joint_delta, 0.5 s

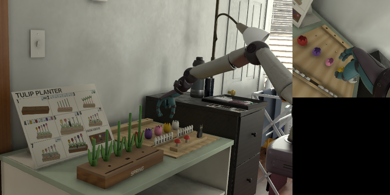R joints 31 59 27 58 -6 34 -26, 751 -153 113, -1 4 -100, 99 14 0, 46, tips 15 16 124, 24 77 125, 6 77 125, -10 40 66, -21 39 60. Torso joints 613. Base. Camera -197 1248 495, 60 -78 -17, -79 -61 5

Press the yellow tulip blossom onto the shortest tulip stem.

R484558446424488483541500t500500500i500500500m500500500r500500500l500500500 B500500500
